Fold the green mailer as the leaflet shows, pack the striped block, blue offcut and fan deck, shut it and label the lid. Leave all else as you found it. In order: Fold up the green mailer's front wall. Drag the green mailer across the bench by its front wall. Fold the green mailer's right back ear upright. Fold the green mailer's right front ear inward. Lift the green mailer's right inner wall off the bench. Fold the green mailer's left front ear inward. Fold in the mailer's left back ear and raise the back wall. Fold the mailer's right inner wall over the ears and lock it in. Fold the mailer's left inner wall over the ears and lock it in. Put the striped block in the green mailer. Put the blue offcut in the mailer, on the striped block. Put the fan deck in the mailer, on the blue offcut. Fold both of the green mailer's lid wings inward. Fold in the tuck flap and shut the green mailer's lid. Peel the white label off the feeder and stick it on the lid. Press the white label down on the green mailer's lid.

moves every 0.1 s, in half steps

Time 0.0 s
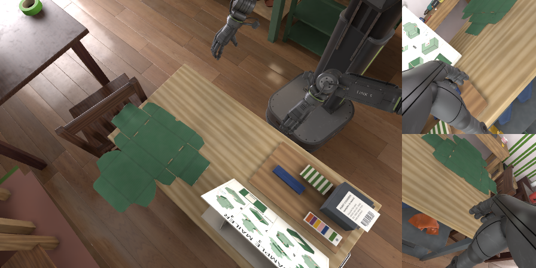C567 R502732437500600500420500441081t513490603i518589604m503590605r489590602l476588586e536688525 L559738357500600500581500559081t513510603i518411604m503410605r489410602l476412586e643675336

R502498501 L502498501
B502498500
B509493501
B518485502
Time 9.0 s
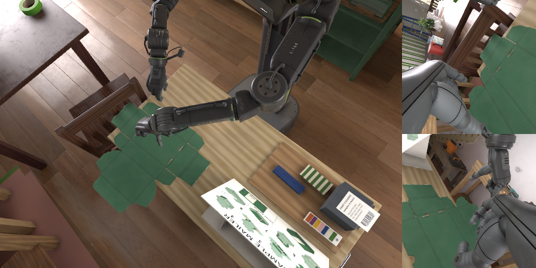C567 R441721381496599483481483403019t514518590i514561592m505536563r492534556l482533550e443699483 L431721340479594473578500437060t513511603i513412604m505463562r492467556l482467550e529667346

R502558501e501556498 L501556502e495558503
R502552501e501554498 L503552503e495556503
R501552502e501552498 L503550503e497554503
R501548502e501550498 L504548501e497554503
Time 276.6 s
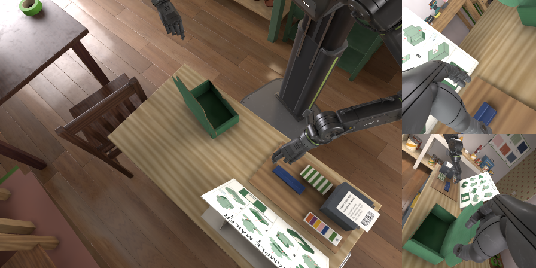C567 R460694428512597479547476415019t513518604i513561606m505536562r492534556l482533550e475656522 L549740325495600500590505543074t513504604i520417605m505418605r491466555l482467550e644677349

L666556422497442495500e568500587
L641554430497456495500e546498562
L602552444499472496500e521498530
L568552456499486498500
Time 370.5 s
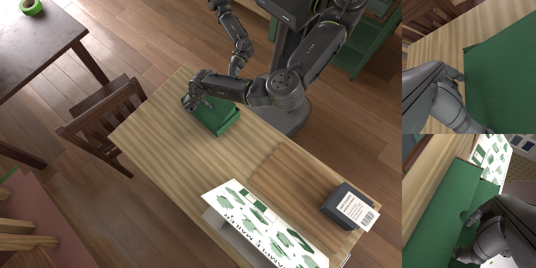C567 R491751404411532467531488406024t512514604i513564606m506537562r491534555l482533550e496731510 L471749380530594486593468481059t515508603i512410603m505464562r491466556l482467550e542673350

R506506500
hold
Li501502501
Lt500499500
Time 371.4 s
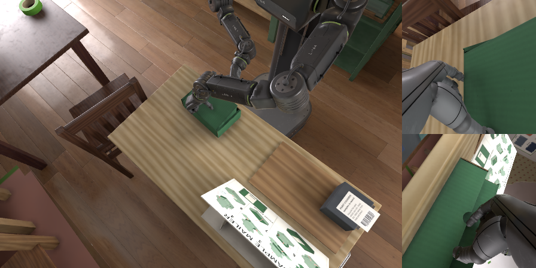C567 R492752404410530468530490405024t512514604i513564605m506537562r491534555l482533550e497732509 L472750380526596488594472481058t516508602i513411603m505464562r491466556l482467550e544673349

hold
Lt498499501
hold
Li502503501
hold
Li502503501
Li502504501
Ri499504501 Lt499498500i502506502
Li502507502
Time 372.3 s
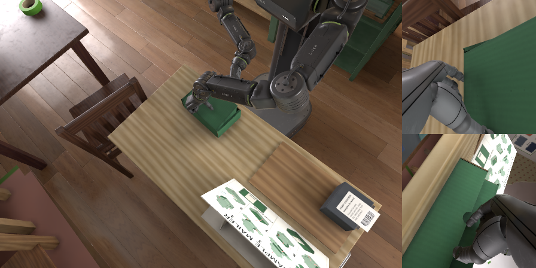C567 R492751404410530468530490405024t512514604i513564605m506537562r491534555l482533550e497732509 L472750380526596488594472481059t514509603i513411603m505464562r491466556l482467550e544673349

Li502508503
Ri499505500 Li502510503
Li502511503
Li502512503
Li502512503
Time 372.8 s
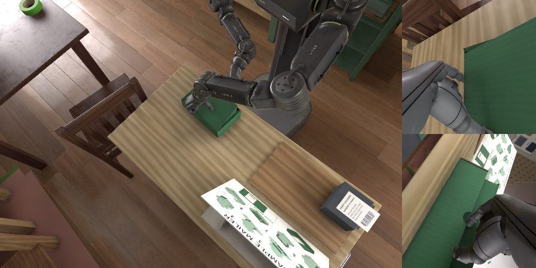C567 R492751404410530468530490405024t512514604i512565605m506537562r491534555l482533550e497732509 L472750380526596488594472481058t514510602i513413604m505464562r491466556l482467550e545673349

hold
Lt499497500
hold
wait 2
Ri500503500
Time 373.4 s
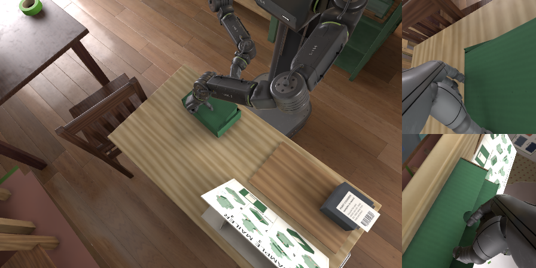C567 R492751404410530468530490405024t512514604i513565605m506537562r491534555l482533550e497732509 L472750380526596488594473481057t513509602i513415605m505464562r491466556l482467550e545673349

hold
hold
Lt500497501
hold
Ri499502500
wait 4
Ri500501500
Lt501498500
Ri500501501
hold
hold
R508496510t500505500i500495500 L509506496499498502500
R518490519501500498500i500494499 L514506493500496506500
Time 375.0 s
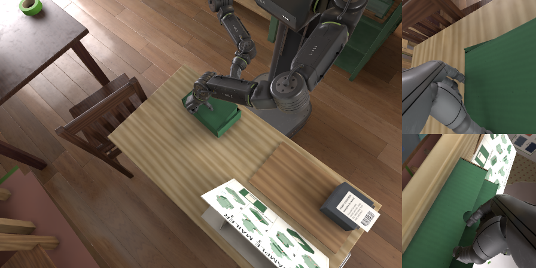C567 R493751404410530468530490405023t512515604i513564606m506537562r491534555l482533550e497732509 L472750380525596488594473481057t513509602i513415605m505464562r491466556l482467550e545673348

R518470519508496486500t500505500i500498499 L517506490500494506500
R512452509514488471500i500495499 L517506490500494508500
R504440501523482459500t501507498i501490498m500500498r500500499l501500499e444480493 L513506491500494506500
R497442495526478455500t500501500i500499500m500500501r500500501l501500500 Li501502500
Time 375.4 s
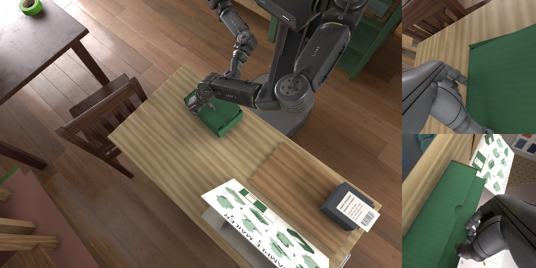C567 R495745407417544467534492406013t513521604i513556604m506537562r491534555l482533550e494730511 L474750378523597489596476485053t515509602i514422607m505464562r491466556l482467550e548673347

R487456486526478465500t500503499i500499500m500500501r500499500 L505506495i500501500
R478476475521482477500t499497501i499504501r500500501l500500501 L505504497i500499500
R469492469516486488500t500498501 Lt499498501
R468500466513488489500 Lt500499501i499493499
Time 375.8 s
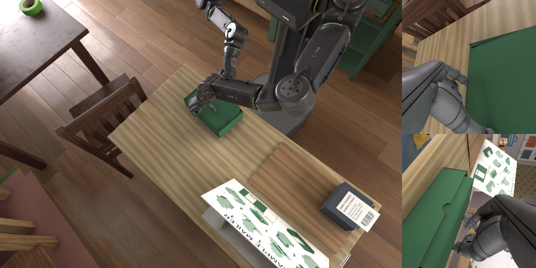C567 R492741404429561465542498409013t512522604i513557605m506537562r491534555l482533550e483726505 L474751378523597490596476486053t515508602i514422607m505464562r491466556l482467550e548674346

R474510474514486485500 Li499491498
R482518483514484477500 L503502497i498491498
R488528493518484470500 L503494488t501499500
R491532495522482463500 L506484479
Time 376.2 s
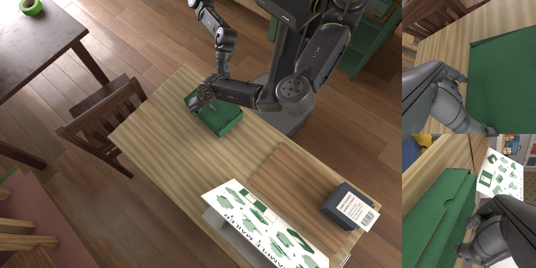C567 R488743399438570465550501413015t513520605i513558605m506537562r491534556l482533550e475722502 L475751378523597490596476486056t516507603i513413605m505464562r491466556l482467550e548674346

R493532494528482458500 L509470465t501499500
R494528490531480454500 L518460457t497502501
R495522488530482458500 L529456454501500504500
R497516489526484465500 L543458454504498509500t496503500
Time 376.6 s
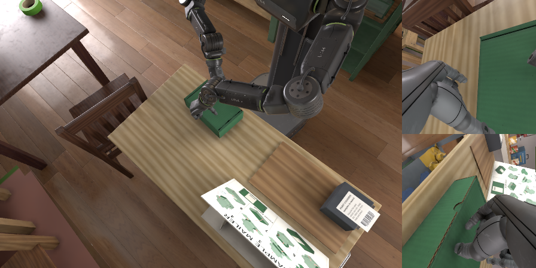C567 R487749398463589473560501420015t512520605i512558605m506537562r491534556l482533550e467715498 L477745371521597490596477485058t515509604i512413604m505464562r491466556l482467550e554670342

R500508494516490477500t501500499 L560462454506498518500e589482460
R501504498509496488500t501501499i500502500 L575464452508498525500e615486458
R498490501506506491500i500502501 L588464449510496532500e643494462
R491470504509516488500 L599462446512496539500e665496472
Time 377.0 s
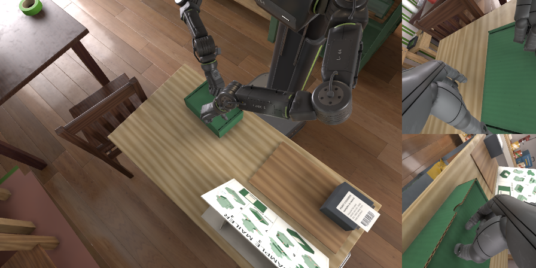C567 R487750398474594480563501422016t512519604i512558605m506537562r491534556l482533550e464713495 L488739363508599494599491486059t513510603i512413604m505464562r491466556l482467550e572668335

R479446509513526481500t501505499i501496499r500500499 L612456445515496545500
R467432516517536474500t500500501i500499500r500499500 L616452446514498549500
R446434523516546471500 L586462463511498536500
R422442529514556473500 L546480483505498520500
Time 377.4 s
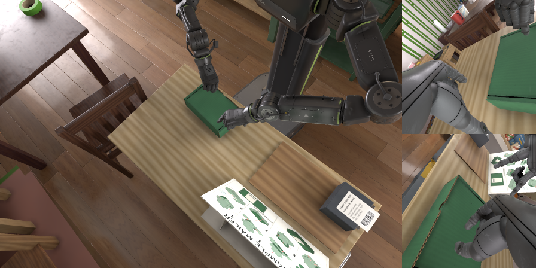C567 R482740400484598492547500412014t513520605i513558605m506537562r491533556l482533550e461709495 L505731354482598501598518488059t513510603i512413604m505464562r491466556l482467550e604667335

R388452538510568472500 L513494497
R368460543507572473500
R399472537503554482500
R449484521502530492500r500501500
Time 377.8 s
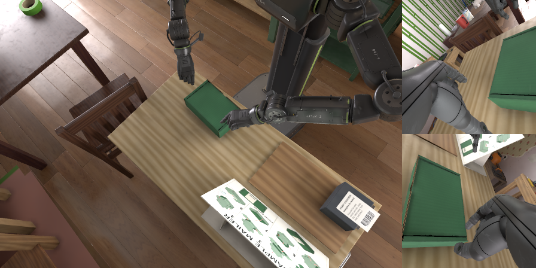C567 R463733406499600500510500401015t513520605i513558606m506537562r491533556l482533550e459704502 L506731353479598502597521489059t513510603i512413604m505464562r491466556l482467550e607667335

hold
hold
hold
hold
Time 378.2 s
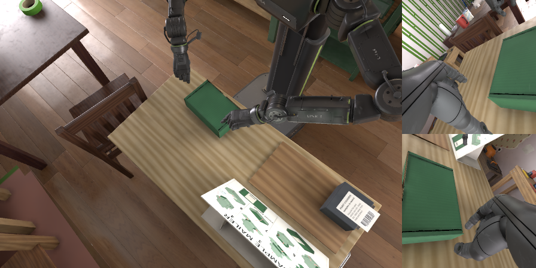C567 R462732407500600501506501400015t513520605i513558606m506537562r492534556l482533550e458704503 L507731353479598502597521489059t513510603i512413604m505464562r491466556l482467550e607667335

R499500502
Le502508501
Le507524504
Le514542508
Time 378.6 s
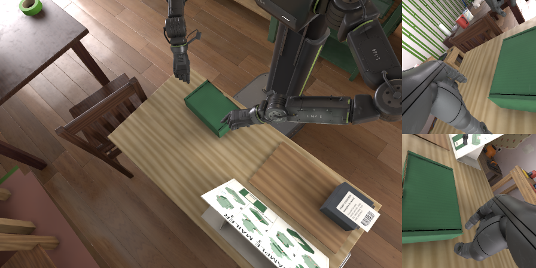C567 R462732407500600501506501400015t513520605i513558606m506537562r492534556l482533550e458704503 L506731353479598502597521489059t513510603i512413604m505464562r491466556l482467550e607668335

Le513554512
Le515558514
Le512558516
Le512558518
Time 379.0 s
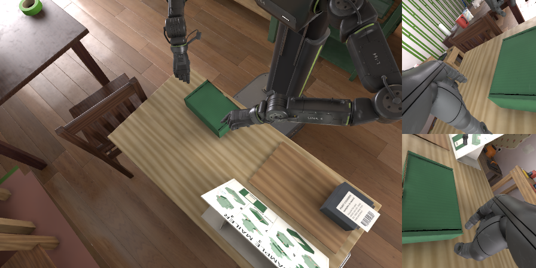C567 R462732407500600501506501400015t513520605i513558606m506537562r492534556l482533550e458704503 L506731353480598502597521489059t513510603i512413604m505464562r491466556l482467550e610678338

Le509564521
Le508568525
L499500502500500500500e504576530
Le501580535
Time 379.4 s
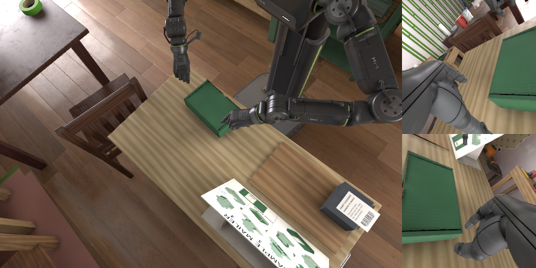C567 R462732407500600501506501400015t513520605i513558606m506537562r492534556l482533550e458704503 L506731353480598502597521489059t513510603i512413604m505464562r491466556l482467550e612689342

Le497586541
L502498501e493592550
Le484598560
Le478598567
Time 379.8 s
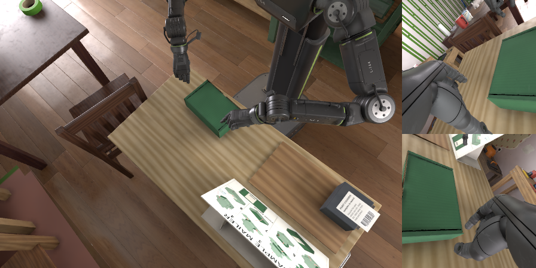C567 R462732407500600501506501400015t513520605i513558606m506537562r492534556l482533550e458704503 L506731353480598503597521489059t513510603i512413604m505464562r491466556l482467550e611704349

Le480570551
hold
hold
hold
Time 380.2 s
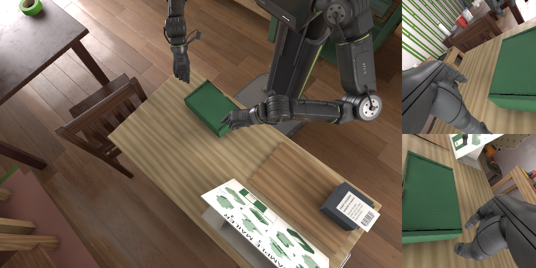C567 R462732407500600501506501400015t513520605i513558606m506537562r492534556l482533550e458704503 L506731353480598503597521489059t513510603i512413604m505464562r491466556l482467550e609712356

hold
B500501500
B499506500
B499513500
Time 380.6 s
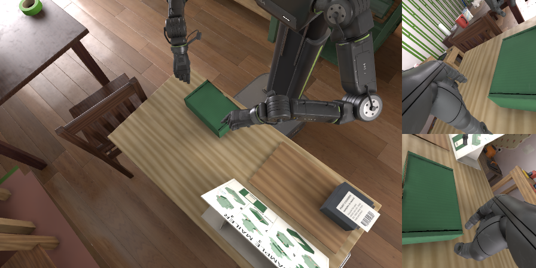C567 R462732407500600501506501400015t513520605i513558606m506537562r492534556l482533550e459704502 L507731353480598502597520489059t513510603i512413604m505464562r491466556l482467550e609712355

B498521500
R507498496500500500500 B497528500
B496535501
B496542501
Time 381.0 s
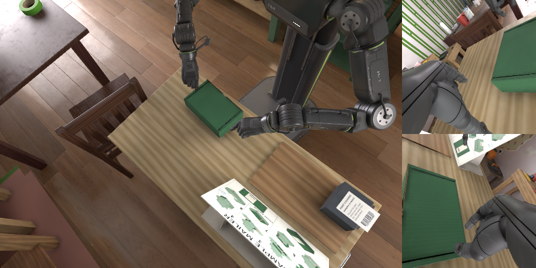C567 R472732398500600500506500400015t513520605i513558606m506537562r492534556l482533550e467704495 L516731344480598502597520489059t513510603i512413604m505464562r491466556l482467550e617712348

B496548501
B495553500
B494558501
B494562501
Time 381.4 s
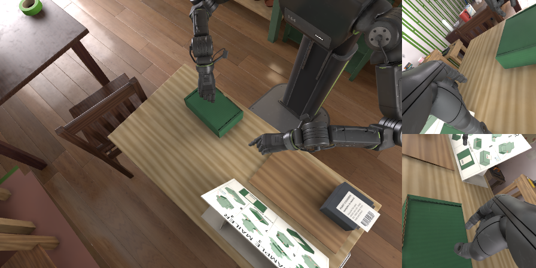C567 R488732381500600500506500400015t513520605i513558606m506537562r492534556l482533550e483704479 L533731328480598502597520489059t513510603i512413604m505464562r491466556l482467550e633712333

R504498501 B494566501
B493569501
B493572501
B493573501
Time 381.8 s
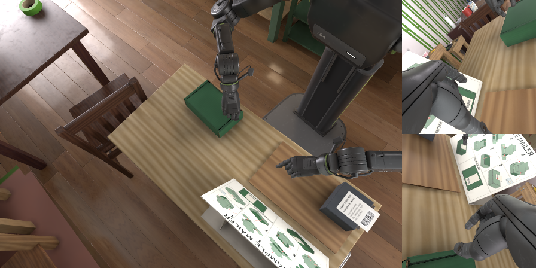C567 R510732361500600500507500400015t513520605i513558606m506537562r492534556l482533550e503704459 L555731307480598502597520490059t513510603i512413604m505464562r491466556l482467550e654712313

B493573501
B493573501
B493572501
B493570501
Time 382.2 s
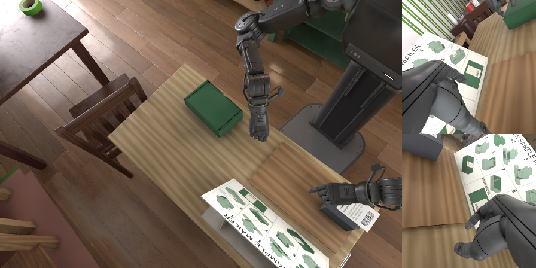C567 R532732339500600501507501400015t513520605i513558606m506537562r492534556l482533550e525704438 L577731286480598502597521490059t513510603i512413604m505464562r491466556l482467550e677712292

B493567501
B494564500
B494560500
B495556501
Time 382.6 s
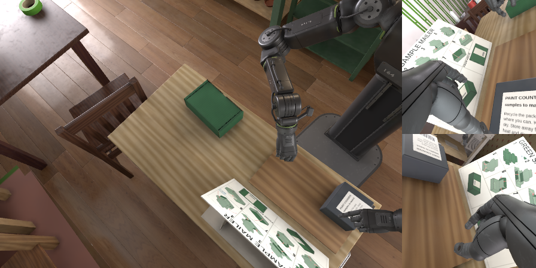C567 R551732321500600501507501400015t513520605i513558606m506537562r492534556l482533550e545704419 L597731267480598502597521490059t513510603i512413604m505464562r491466556l482467550e697712273

B495551501
B496545501
B496538500
B497531500
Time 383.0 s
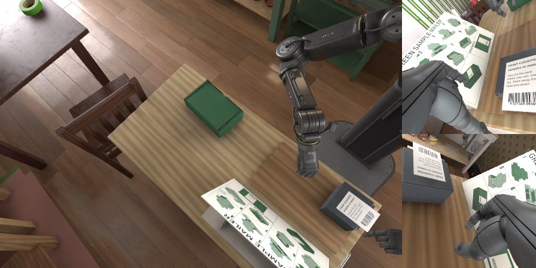C567 R565732308500600501507501400015t513520605i513558606m506537562r492534556l482533550e559704405 L610731255479598502597521490059t513510603i512413604m505464562r491466556l482467550e711712260

B497524500
B498517501
B499510500
hold
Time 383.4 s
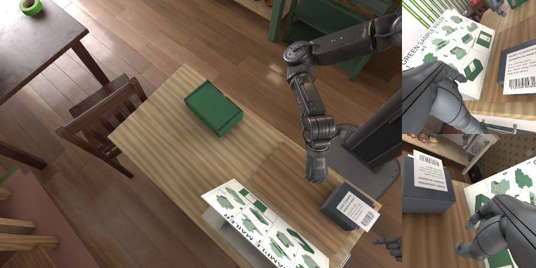C567 R570732304500600501507501400015t513520605i513558606m506537562r492534556l482533550e565704400 L615731250479598502597521490059t513510603i512413604m505464562r491466556l482467550e717712255

hold
hold
hold
hold
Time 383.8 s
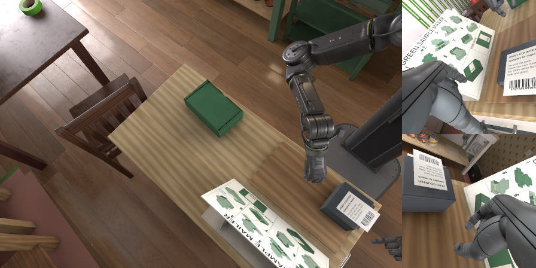C567 R569732304500600500507500400015t513520605i513558606m506537562r492534556l482533550e565704400 L614731251480598502597520490059t513510603i512413604m505464562r491466556l482467550e717712255

hold
hold
hold
L505504505500506508500t500498501i500502501
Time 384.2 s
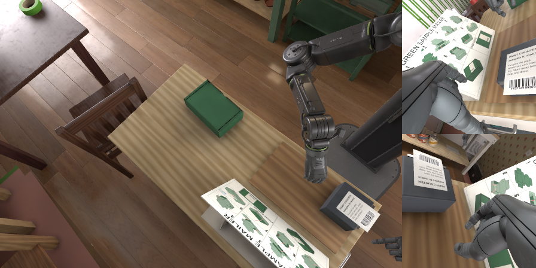C567 R569732304500600500507500400015t513520605i513558606m506537562r492534556l482533550e565704400 L614731251479598502597521490059t513510603i512413604m505464562r491466556l482467550e717712255

L510510509502512515500t500493501i500508501
L514516510503518521500t500489501i500512501
L513518512504520522500t500487500i500512500
L513518512504520524500t500489500i500510500
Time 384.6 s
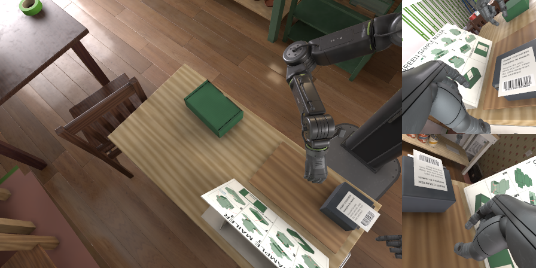C567 R569732304500600500507500400015t513520605i513558606m506537562r492534556l482533550e565704400 L616733252469595506593532481039t513497605i513427606m505464562r491466556l482467550e722712257

L513518512506518522500t500489500i500511500
L514518510506518522500t500497500i500503500
L512516509506518522500t500493500i500504500r500500499
L512516509506518524500t500499500i500503500r501500500
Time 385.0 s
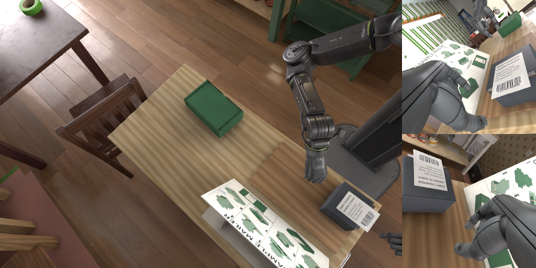C567 R569732304500600500507500400015t513520605i513558606m506537562r492534556l482533550e565704400 L618736254457589514585545472028t513489605i512434606m505464562r492466555l482467550e726713260

L511516511508518523500t500496500i500505500r501500500
L511516511508518523500t500496500r500500501
L511518511509520521500r499500500
L511518511509520521500t500495499i501507499
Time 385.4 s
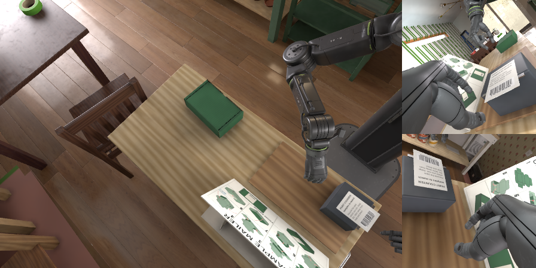C567 R569732304500600500507500400015t513520605i513558606m506537562r492534556l482533550e565704400 L619739256448582524575557466022t513485605i513438606m505464562r492466556l482467550e726717265

L512518509509520521500t500498500i500500499
L511518511511518522500i500499500
L511518511511518522500
L511518511511518520500
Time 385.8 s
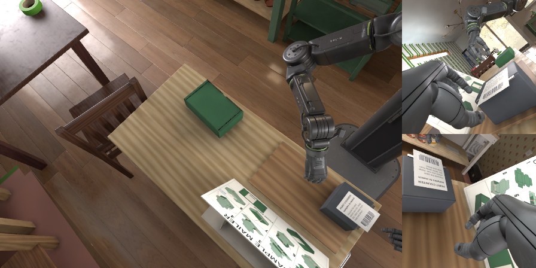C567 R569732304500600500507500400015t513520605i513558606m506537562r492534556l482533550e565704400 L621742258441573535563568462020t513484605i513438605m505464562r491466556l482467550e723722269

L512518509511520520500
L512518509514520518500
L510516509514518518500e471510499
L506512508509512513500e481504495
